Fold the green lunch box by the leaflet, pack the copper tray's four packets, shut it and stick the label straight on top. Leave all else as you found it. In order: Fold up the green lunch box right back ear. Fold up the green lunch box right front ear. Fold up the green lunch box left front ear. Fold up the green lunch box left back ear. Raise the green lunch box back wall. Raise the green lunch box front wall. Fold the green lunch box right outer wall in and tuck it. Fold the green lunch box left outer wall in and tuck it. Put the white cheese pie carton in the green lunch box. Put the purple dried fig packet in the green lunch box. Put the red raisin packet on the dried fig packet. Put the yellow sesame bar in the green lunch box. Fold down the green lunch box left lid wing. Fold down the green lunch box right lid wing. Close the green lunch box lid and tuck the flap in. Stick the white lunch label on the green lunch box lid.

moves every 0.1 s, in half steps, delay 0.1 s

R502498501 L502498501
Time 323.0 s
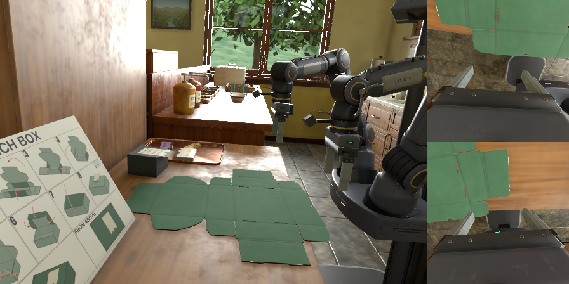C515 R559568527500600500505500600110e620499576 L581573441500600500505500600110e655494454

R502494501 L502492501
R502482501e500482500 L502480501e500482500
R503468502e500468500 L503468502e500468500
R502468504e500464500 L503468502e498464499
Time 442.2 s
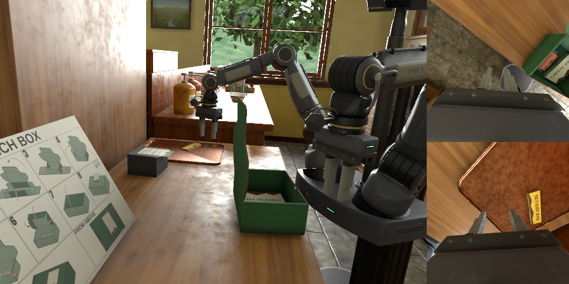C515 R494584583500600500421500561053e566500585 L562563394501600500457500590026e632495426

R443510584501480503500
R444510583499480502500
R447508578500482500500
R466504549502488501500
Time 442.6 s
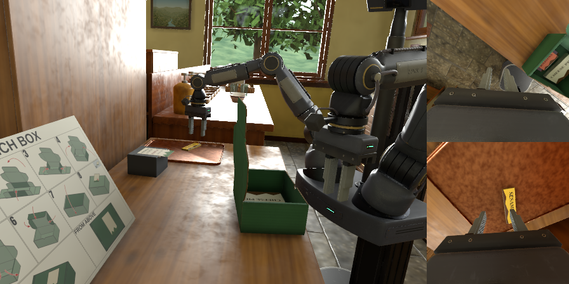C515 R481586601500600499413500549053e555510589 L562563394501600500457500590026e632495426

R488502518
hold
R503498499
hold
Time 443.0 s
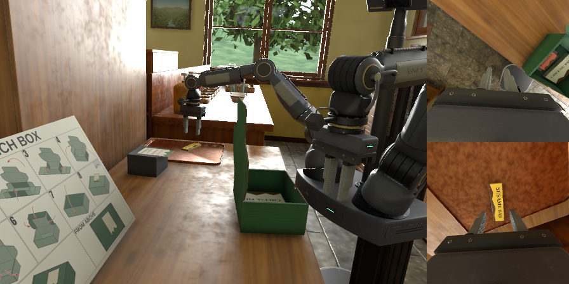C515 R478587605500600500411500546053e554512590 L562563394501600500457500590026e633495426

hold
R501498498
R502498497
hold
hold
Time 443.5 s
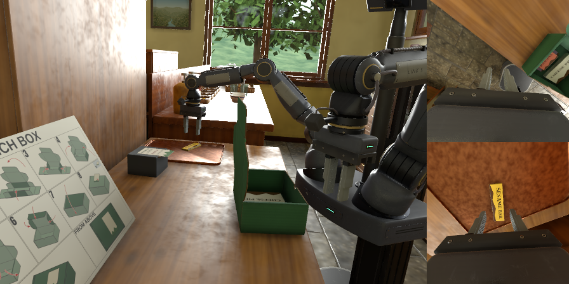C515 R478587605500600500411499546053e554511590 L562563394501600500457500590026e632495426

hold
R503528499
R501556498498502499500
R502564497
R503552499
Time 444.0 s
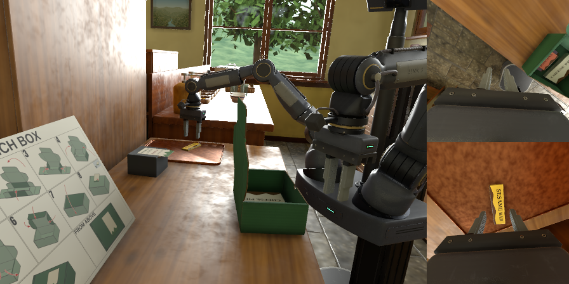C515 R478594604500600500412500547053e552514590 L562563394501600500457500590026e632495426

R504542501
R502532501
R500516500
hold
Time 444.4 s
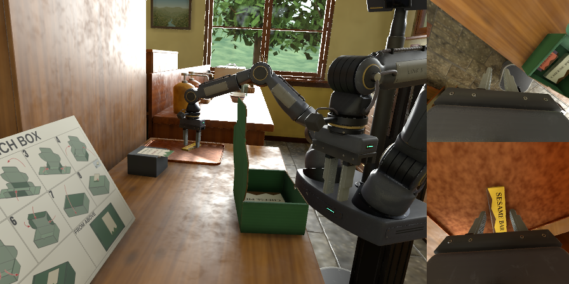C515 R478603604500600499412500547053e550516591 L562563394501600500457500590026e632495426

R503498499
R503498499500500500496
hold
hold
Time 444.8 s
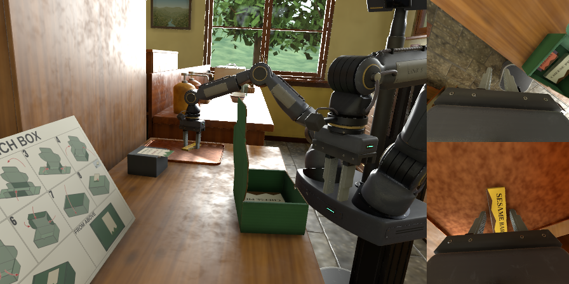C515 R478603604500600499412500547053e550516591 L562563394501600500457500590026e632495426

hold
R502498501502500501496
hold
R501498498500500500496
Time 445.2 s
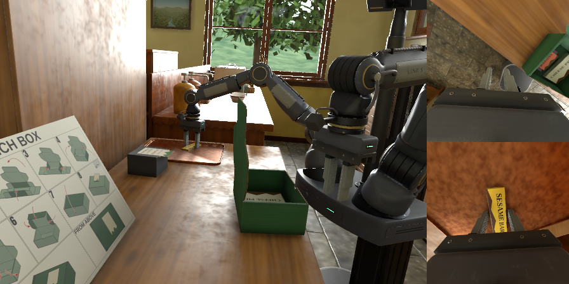C515 R478603604500600500412500547045e550516591 L562563394501600500457500590026e632495426

hold
R502498501500500500496
R502498501
R502498501500500500496
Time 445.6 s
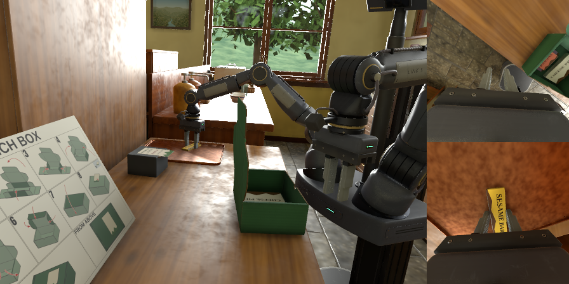C515 R478603604500600500412500547037e550516591 L562563394501600500457500590026e632495426

hold
R503496499500500500496
R503478499
R502456501
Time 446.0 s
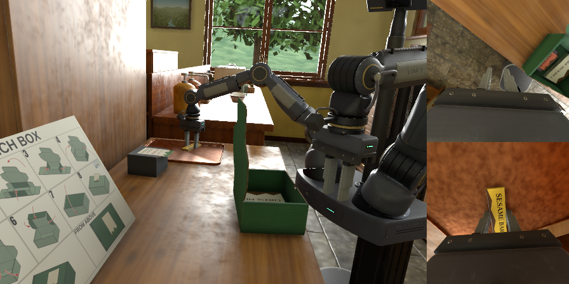C515 R478602604500600500412500547035e551515591 L562563394501600500457500590026e632495426

R502446501
R503448499
R503468499
hold
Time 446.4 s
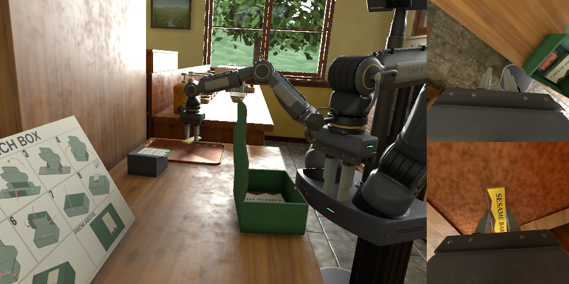C515 R478592604500600500412500547035e553513590 L562563394501600500457500590026e632495426

hold
hold
hold
R504456498
R511418490499502502500
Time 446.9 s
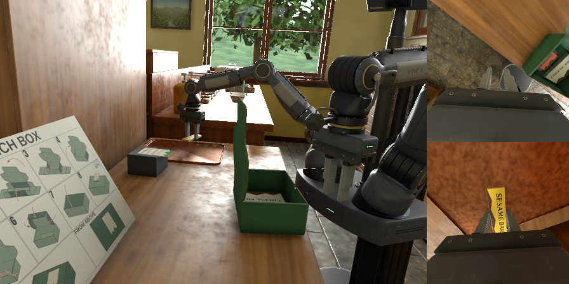C515 R479592604501600500412501547035e553512590 L562563394501600500457500590026e632495426

R537418469499510502500
R563450448500516500500
R580474433501518498500
R585488429500520500500
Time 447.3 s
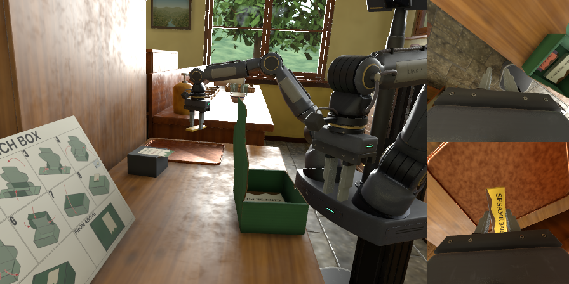C515 R490577595500600500417500555035e566501587 L562563394501600500457500590026e632495426

R587494428498520499500
R587496428498520499500
R586496430499520497500
R585496429501520498500
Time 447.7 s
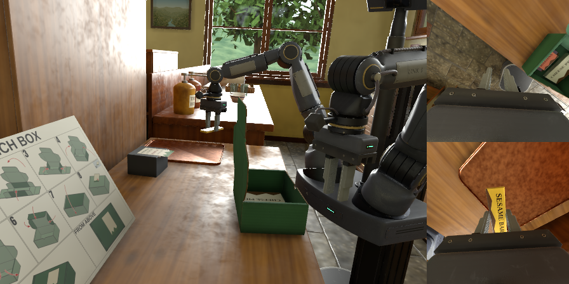C515 R508577579500600500426500567035e582492587 L562563394501600500457500590026e632495426

R586496427500520500500
R589496426498522499500
R585494429498522499500
R581496426498520499500
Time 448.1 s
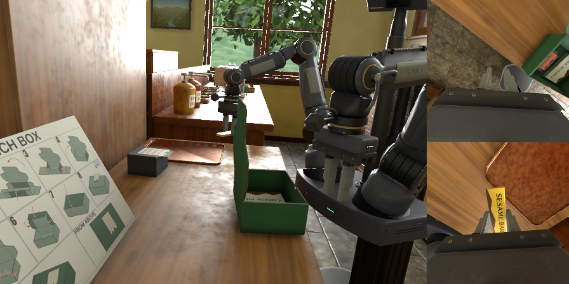C515 R523576566500600500436500577035e595489589 L562563394501600500457500590026e632495426

R577496419500522500500
R568496413500524500500
R554496406499526497500
R541498400499528497500
